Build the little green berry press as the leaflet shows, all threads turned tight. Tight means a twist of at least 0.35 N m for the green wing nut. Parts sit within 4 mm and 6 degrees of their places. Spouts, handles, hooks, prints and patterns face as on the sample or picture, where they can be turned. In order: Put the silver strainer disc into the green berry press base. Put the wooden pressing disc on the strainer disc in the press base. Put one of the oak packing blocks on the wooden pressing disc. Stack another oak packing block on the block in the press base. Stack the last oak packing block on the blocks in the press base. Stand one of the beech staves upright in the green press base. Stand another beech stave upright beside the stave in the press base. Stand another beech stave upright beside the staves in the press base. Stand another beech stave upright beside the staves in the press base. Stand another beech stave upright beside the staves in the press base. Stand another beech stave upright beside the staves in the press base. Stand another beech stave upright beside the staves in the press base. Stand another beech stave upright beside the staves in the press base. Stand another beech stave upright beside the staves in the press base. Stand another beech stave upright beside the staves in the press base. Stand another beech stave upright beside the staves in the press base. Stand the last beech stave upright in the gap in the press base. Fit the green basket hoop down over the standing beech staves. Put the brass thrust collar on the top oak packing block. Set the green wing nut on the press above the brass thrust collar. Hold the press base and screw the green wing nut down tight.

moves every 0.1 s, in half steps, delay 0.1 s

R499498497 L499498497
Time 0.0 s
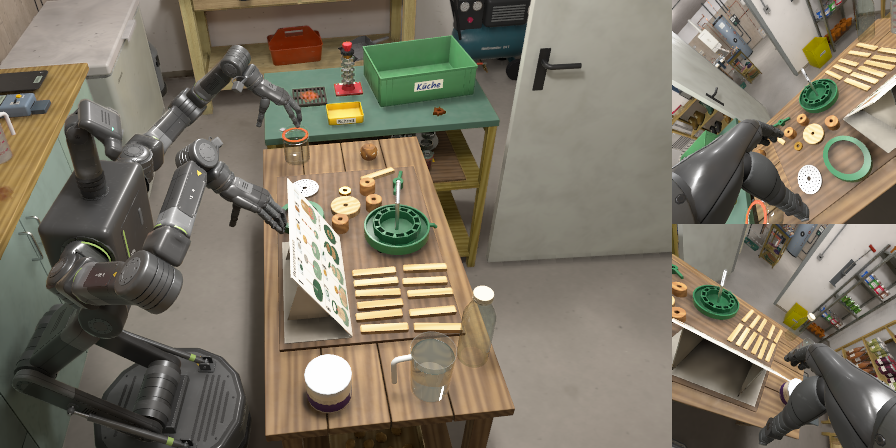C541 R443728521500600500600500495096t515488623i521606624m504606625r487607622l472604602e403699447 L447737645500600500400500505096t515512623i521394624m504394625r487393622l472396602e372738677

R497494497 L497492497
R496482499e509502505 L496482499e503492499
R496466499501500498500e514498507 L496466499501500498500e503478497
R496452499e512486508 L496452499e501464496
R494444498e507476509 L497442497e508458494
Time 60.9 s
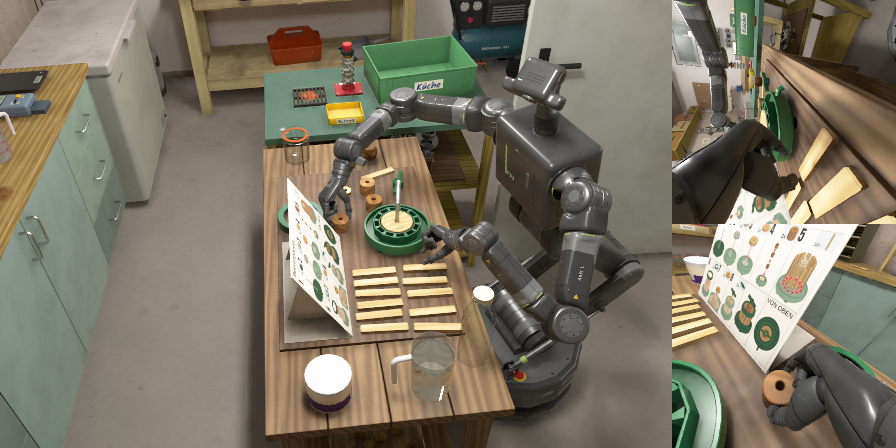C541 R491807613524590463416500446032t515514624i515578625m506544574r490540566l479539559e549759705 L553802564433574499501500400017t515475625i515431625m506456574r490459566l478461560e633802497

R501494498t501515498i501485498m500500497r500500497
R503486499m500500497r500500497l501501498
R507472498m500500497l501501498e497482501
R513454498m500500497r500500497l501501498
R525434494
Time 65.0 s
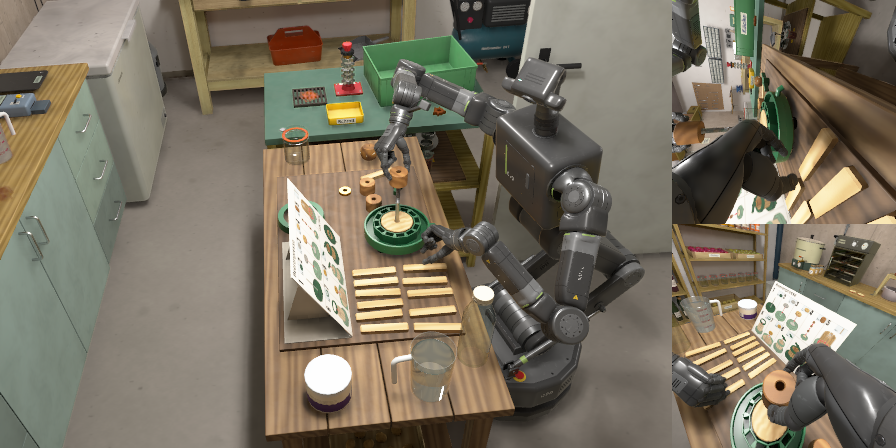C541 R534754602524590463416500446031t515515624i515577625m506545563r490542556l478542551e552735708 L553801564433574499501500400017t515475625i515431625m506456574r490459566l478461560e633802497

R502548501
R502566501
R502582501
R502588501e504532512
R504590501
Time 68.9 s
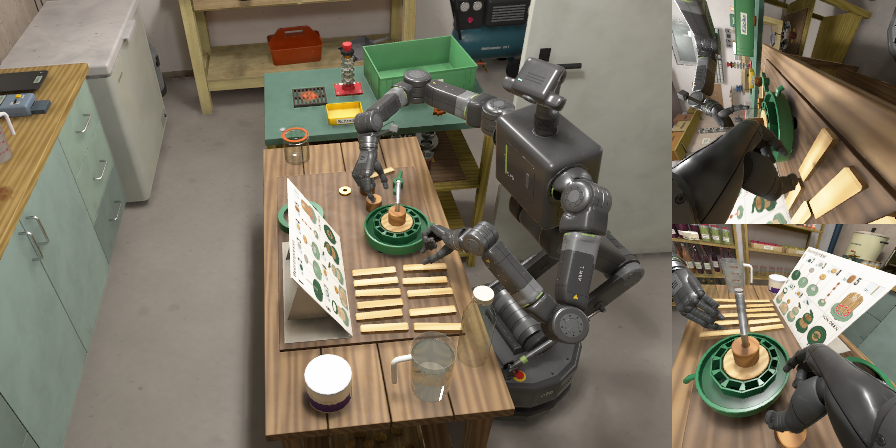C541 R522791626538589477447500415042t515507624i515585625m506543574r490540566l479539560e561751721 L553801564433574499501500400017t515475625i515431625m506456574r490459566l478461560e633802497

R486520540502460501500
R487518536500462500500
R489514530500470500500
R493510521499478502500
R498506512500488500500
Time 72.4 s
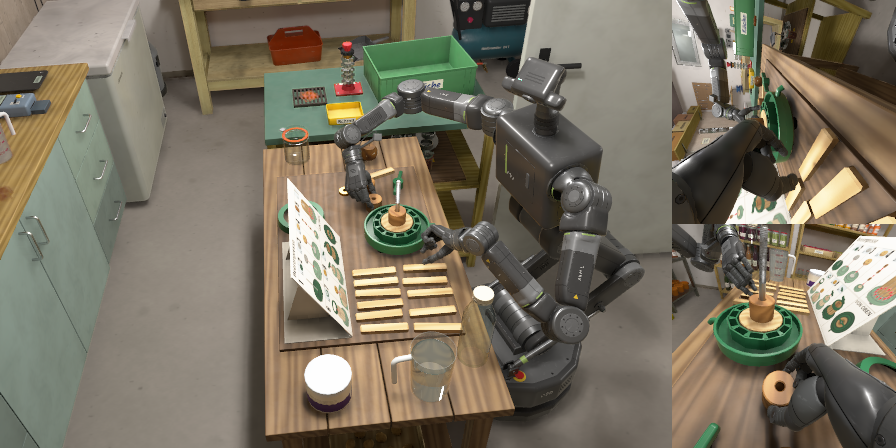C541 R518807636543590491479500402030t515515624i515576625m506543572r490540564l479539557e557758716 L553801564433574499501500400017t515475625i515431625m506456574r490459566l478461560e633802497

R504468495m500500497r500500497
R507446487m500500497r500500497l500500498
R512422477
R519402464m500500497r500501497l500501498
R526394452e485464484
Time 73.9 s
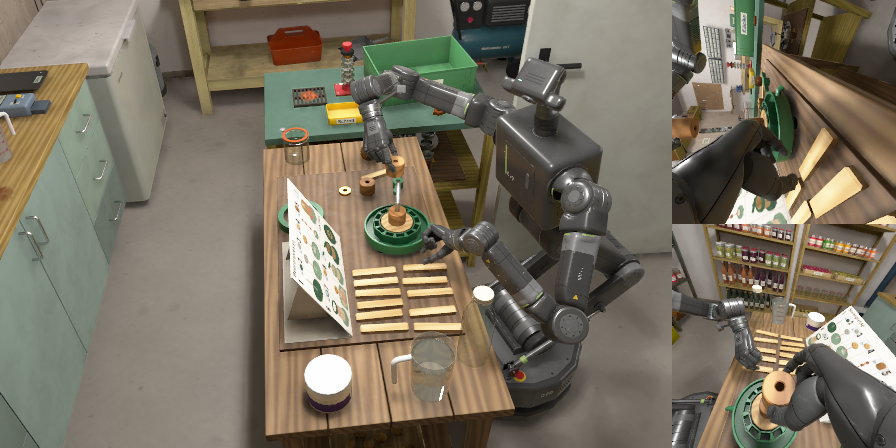C541 R533748605543590491479500402031t515515624i515576625m506545563r490542556l478542551e546735699 L553801564433574499501500400017t515475625i515431625m506456574r490459566l478461560e633802497

R510510483
R503510497
R502504501
hold
hold
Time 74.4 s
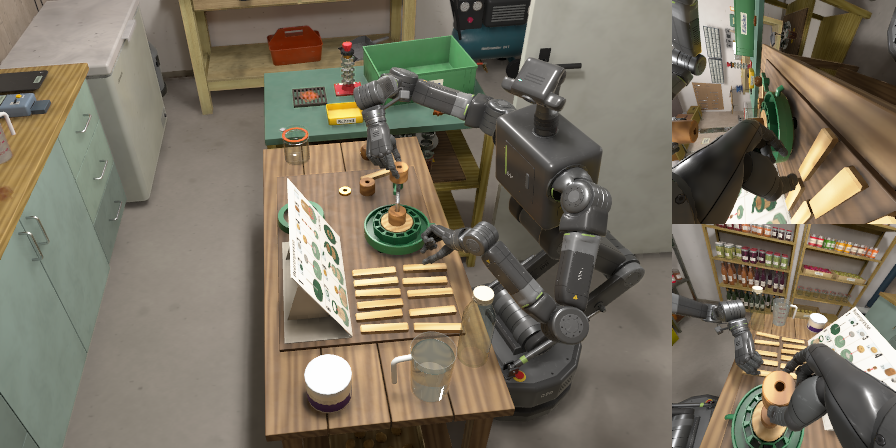C541 R534750601543590491479500402031t515515624i515576625m506545563r490542556l478542551e545735696 L553801564433574499501500400017t515475625i515431625m506456574r490459566l478461560e633802497

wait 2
R502500501
R502502501
R503506499
R501508498
R501510498
R502510501
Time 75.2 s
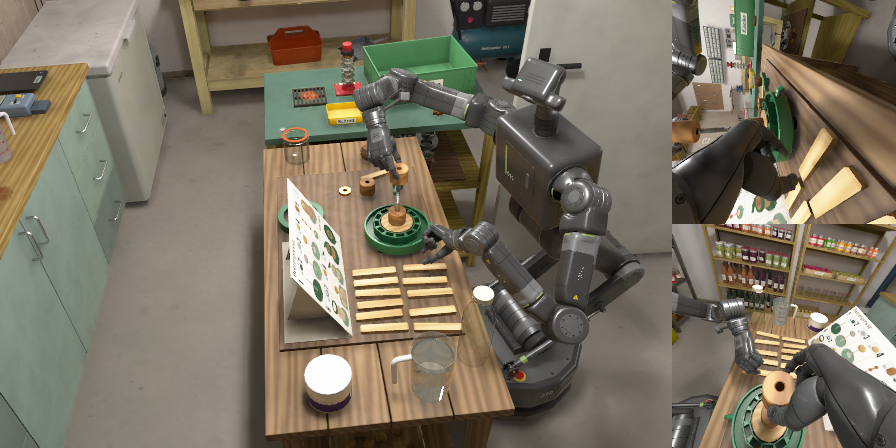C541 R534752601543590491479500402031t515515624i515576625m506545563r490542556l478542551e545736696 L553801564433574499501500400017t515475625i515431625m506456574r490459566l478461560e633802497

R502508501
R502504501
hold
hold
hold
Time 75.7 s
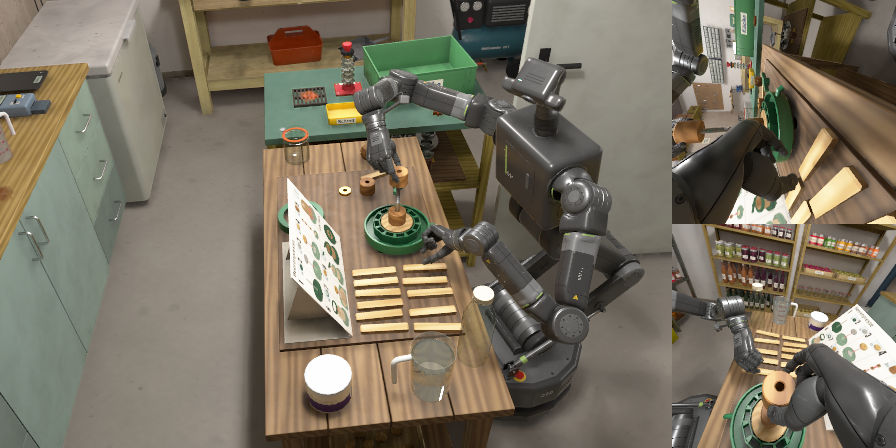C541 R534754601543590491479500402031t515515624i515576625m506545563r490542556l478542551e545737697 L553801564433574499501500400017t515475625i515431625m506456574r490459566l478461560e633802497

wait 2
R502508501
R502522501t502516498r500501499
R502546501
R502562501
R502576501e502530511
R502580501e504528512
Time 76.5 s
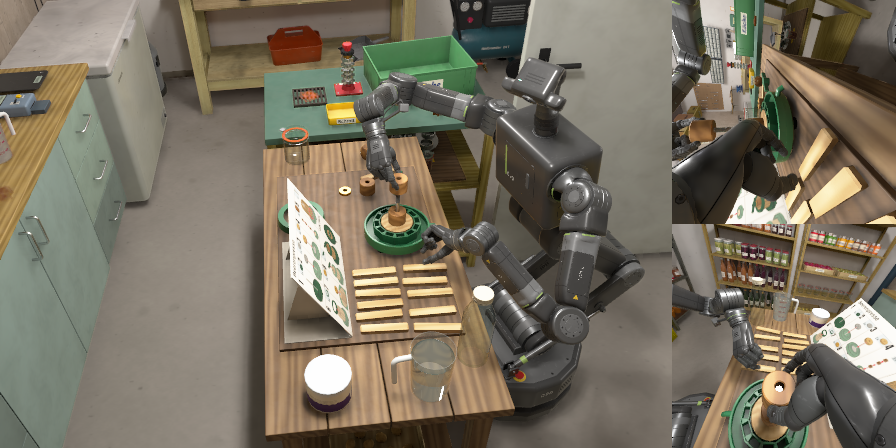C541 R534762601543590491479500402031t516515624i515576625m506545563r490543556l478542551e545741698 L553802564433574499501500400017t515475625i515431625m506456574r490459566l478461560e633802497

R504574501
R504560499
R503538499
R500518500
R502504501
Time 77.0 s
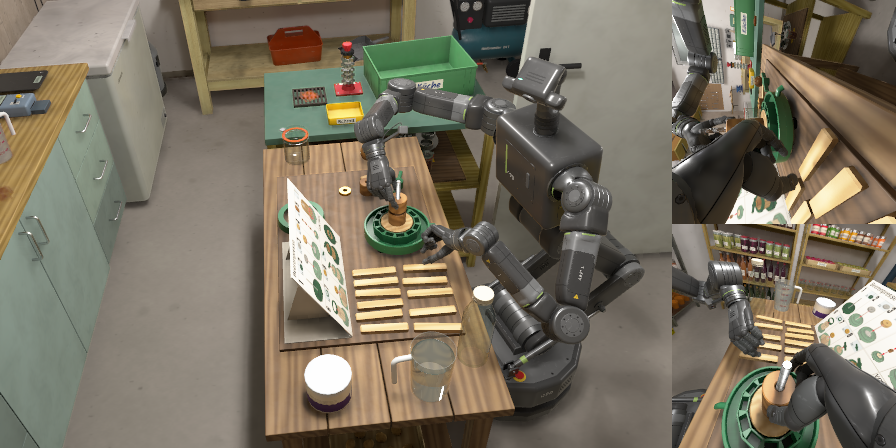C541 R534779601543590491479500402031t516515624i515576625m506545563r490543556l478542551e546748700 L553802564433574499501500400017t515475625i515431625m506456574r490459566l478461560e634802497

hold
hold
R502498501
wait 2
Rt501508499i501492499
Rt499500500i500499500
Rt500499500i500501500
Rt500499500i500502500
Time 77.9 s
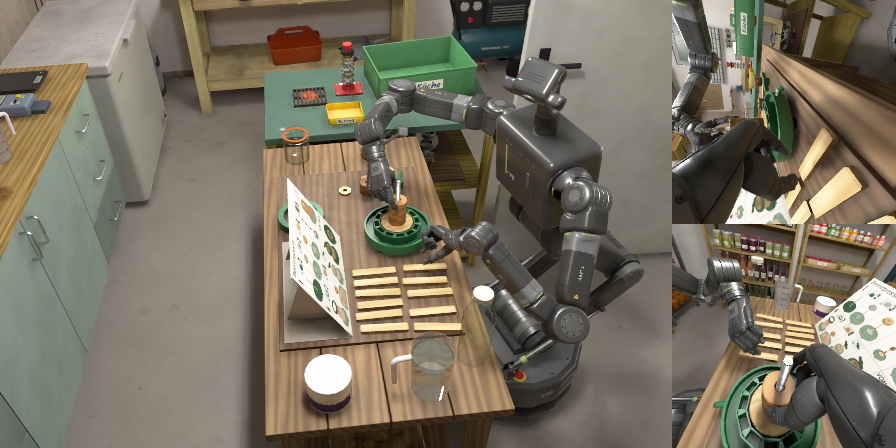C541 R534780601543590491479500402033t515513624i515577625m506545563r490543556l478542551e546748700 L553801564433574499501500400017t515475625i515431625m506456574r490459566l478461560e634802497

Rt500498500i500502500
Rt500497500i500503500
Rt500494500i500507500m500499504r500499504l501498502
Rt500496500m500500506l500499503
Rm500500506r500498507l501498506
Rm500500506l500499503
R500494500m500499505r500500503
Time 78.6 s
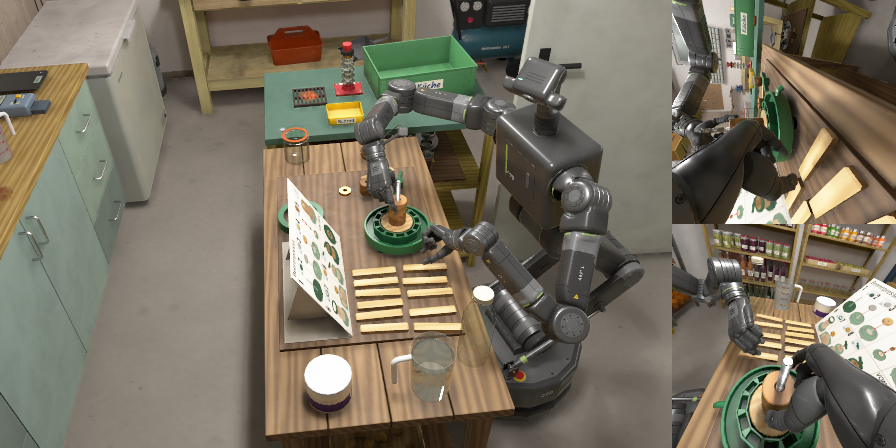C541 R534780601543590491479500402042t515508624i515585625m506545568r490541560l478541554e546748700 L553802564433574499501500400017t515475625i515431625m506456574r490459566l478461560e634802497

R496490501m500499504r500500502l500500502
R483480505r500500502
R467472509r500500502
R454472522r500500502l501500502
R448482539r500499501
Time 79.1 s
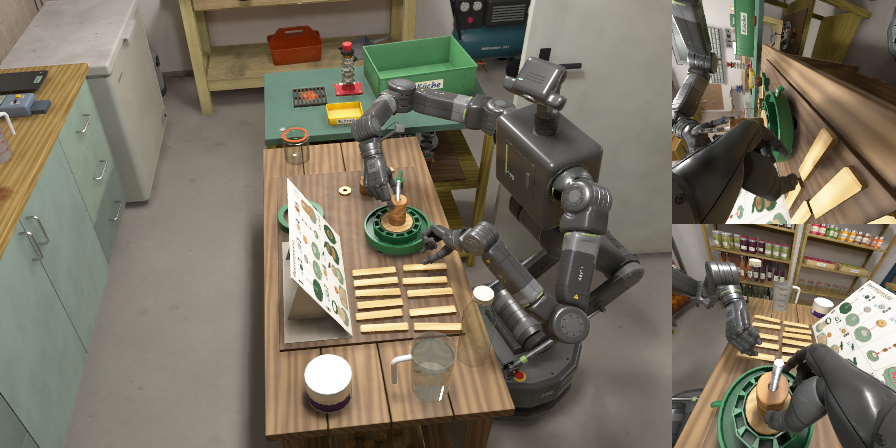C541 R531777602543590491479500402042t515507624i515585625m506544574r490541565l478540558e545747699 L553801564433574499501500400017t515475625i515431625m506456574r490459566l478461560e634802497

R453500560
R465518579l500499501e521508542
R477532594e531512556
R483538600e535514557
R487540602
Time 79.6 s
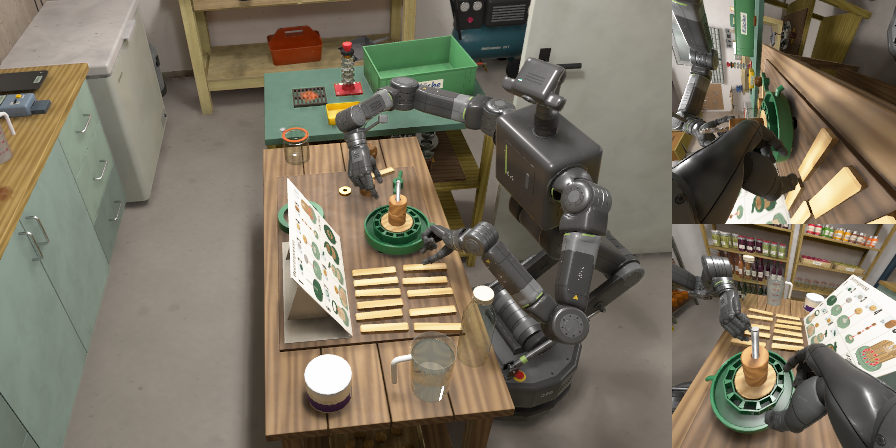C541 R520779620543590491479500402042t515507624i515586625m506544574r490540566l478539560e551749709 L553802564433574499501500400017t515475625i515431625m506456574r490459566l478461560e633802497

R488540600
R485540601
R485542601
R487540597
R487536591
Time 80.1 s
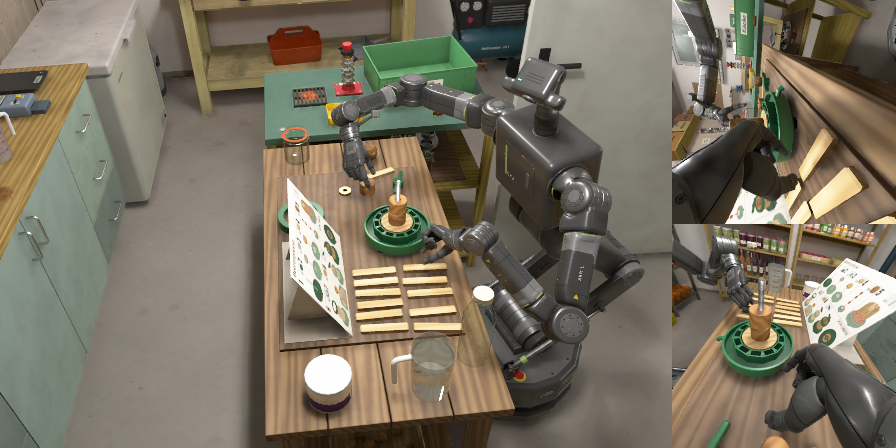C541 R516789643543590490479500402042t515507624i515586625m506544574r490540566l478539560e558753719 L553801564433574499501500400017t515475625i515431625m506456574r490459566l478461560e633802497

R489528573e520500520
R495520551
R497508527
R500502511
hold
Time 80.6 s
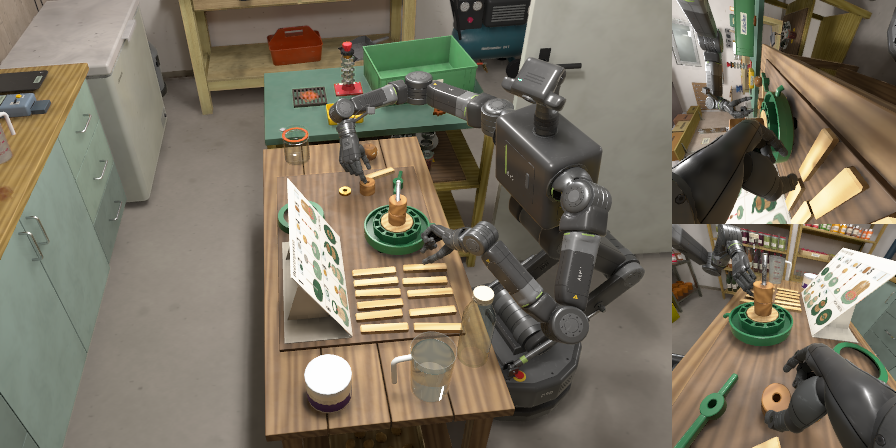C541 R514796659543590490479500402042t515507624i515586625m506544574r490540566l478539560e563754723 L553801564433574499501500400017t515475625i515431625m506456574r490459566l478461560e633802497

hold
hold
hold
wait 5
R503504499
R503512499
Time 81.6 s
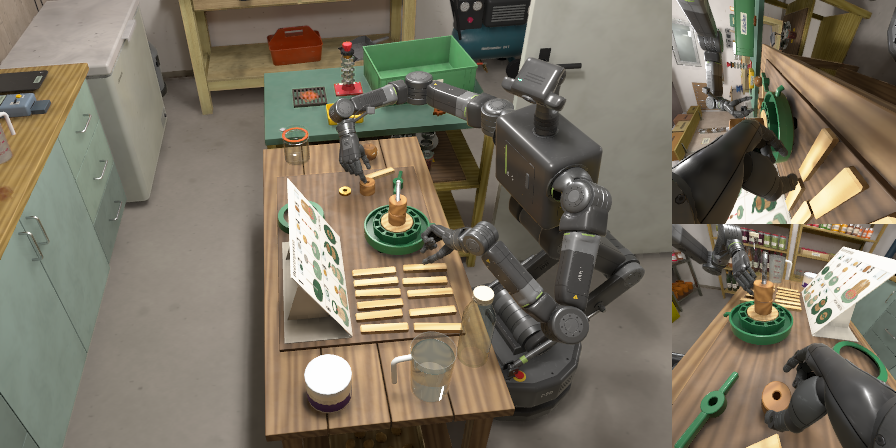C541 R514796659543590491479500402042t515507624i515586625m506544574r490540566l478539560e563754723 L553801564433574499501500400017t515475625i515431625m506456574r490459566l478461560e633802497

R503526499
R503534499
R503538499
R503534499
R503524499
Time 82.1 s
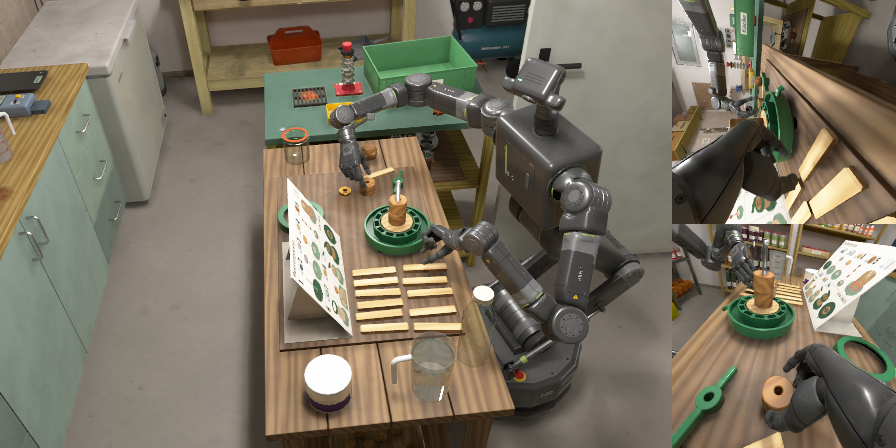C541 R514803659543590491479500402042t515507624i515586625m506544574r490540566l478539560e563756723 L553802564433574499501500400017t515475625i515431625m506456574r490459566l478461560e633802497

R503512499
hold
hold
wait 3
Rt500504500i500495500
hold
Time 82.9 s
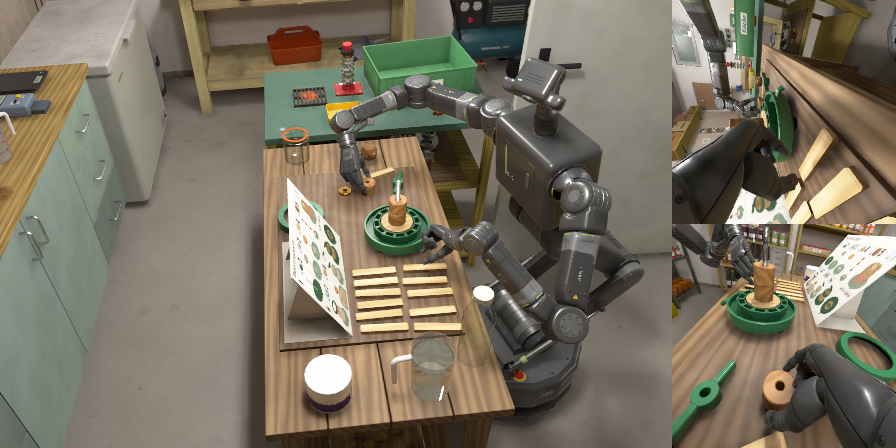C541 R514807659543590491479500402042t515507624i515586625m506544574r490540566l478539560e563757723 L553801564433574499501500400017t515475625i515431625m506456574r490459566l478461560e633802497

Rt500504500i500495500
Rt500504500i500495500
Ri500495500
Rt500503500i500495500
Rt500499500i500499500
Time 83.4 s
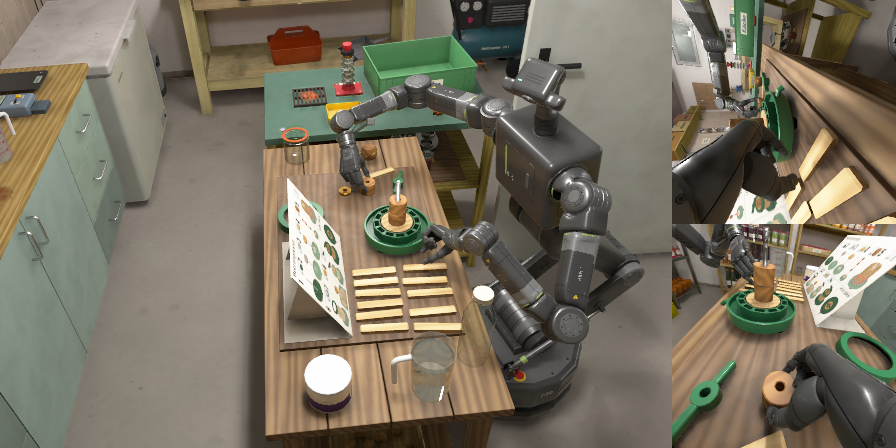C541 R514806659543590491479500402033t515513624i515578625m506544574r490540566l478539560e563757723 L553801564433574499501500400017t515475625i515431625m506456574r490459566l478461560e633802497

R503498499t500505499i500495499l501500499
Rt500511499i501489499m500500497r500500497l501500497
Rt500515498i501486498
R503494499m500500497r500500497l501500497
R501488498t501517498i502485497m500500497r500500497l501500497
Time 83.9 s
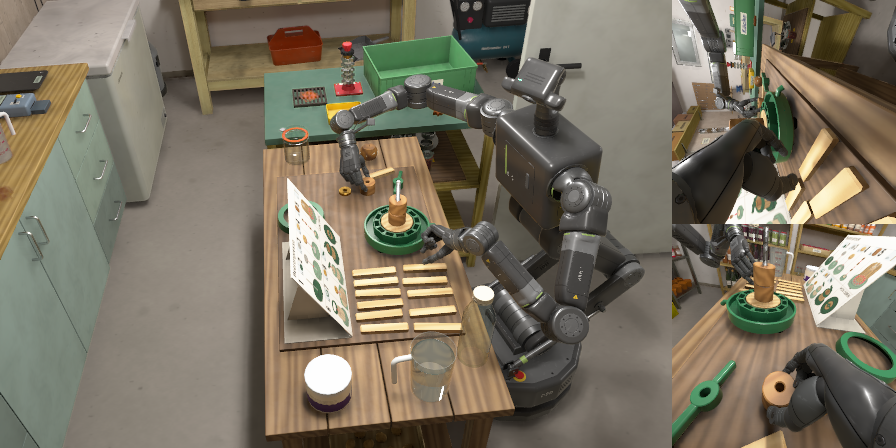C541 R514807659543590491479500402031t515514624i515576625m506544571r490540563l479539557e563757723 L553801564433574499501500400017t515475625i515431625m506456574r490459566l478461560e633802497

R503474492t501516498m500500497
R508456484m500500497r500500497l500500498
R513440469m500500497r500501497l500500498
R519426452
R525420437m500500497r500501498l500501498e487476489
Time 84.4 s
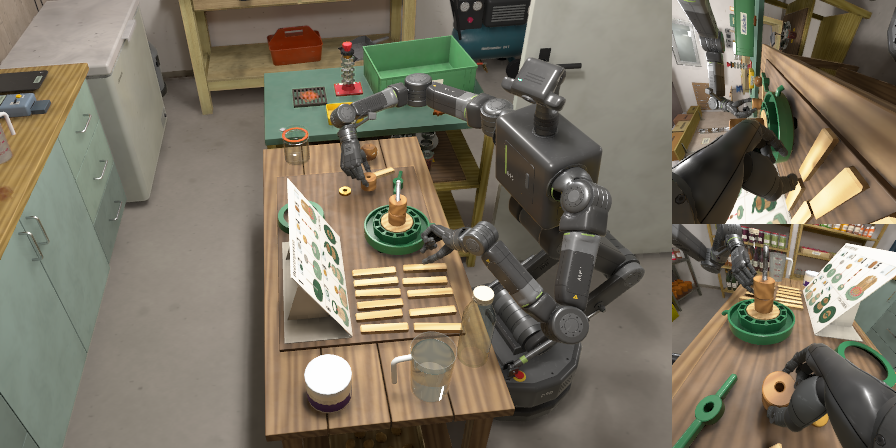C541 R515798655543590491479500402031t515514624i516576625m506544567r490540559l479539554e563755723 L553801564433574499501500400017t515475625i515431625m506456574r490459566l478461560e633802497

R527418429e484474486
R529416423e480474480
R529420423t502516498m500501498r500501499l500501499
R529418423
R529418423
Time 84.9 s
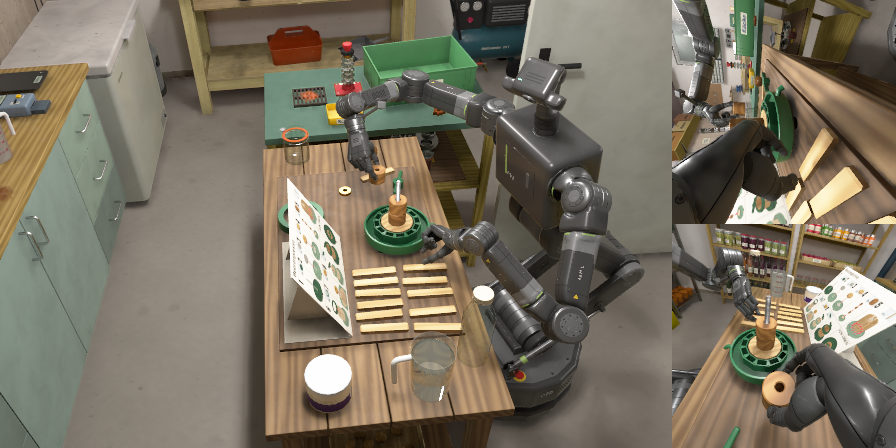C541 R522776636543590491479500402031t515514624i516576625m506545563r490541557l478541552e557749717 L553801564433574499501500400017t515475625i515431625m506456574r490459566l478461560e633802497

R529416423i501486498r499501499l500501499
R529418423e467464454
R529418423e470460453
R529418423e471458449
R529426423
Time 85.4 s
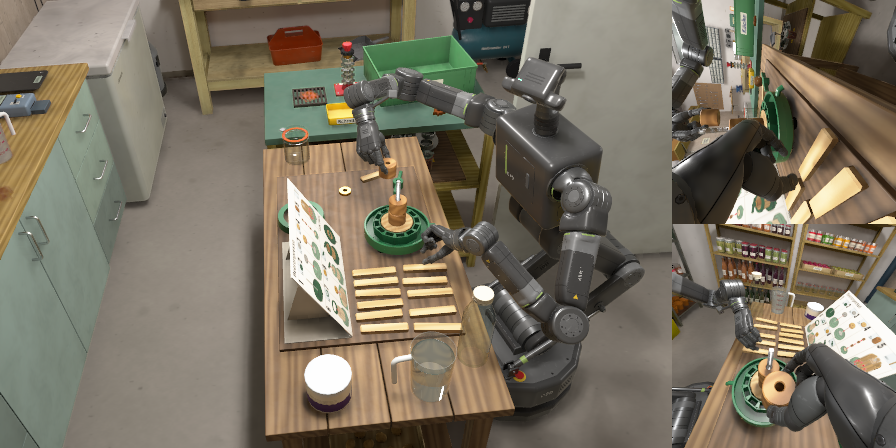C541 R528758618543590491479500402031t516514624i515576626m506545563r490542556l478542551e551742709 L553802564433574499501500400017t515475625i515431625m506456574r490459566l478461560e633802497

R529440425
R526464433
R521488448
R514506467
R507512486
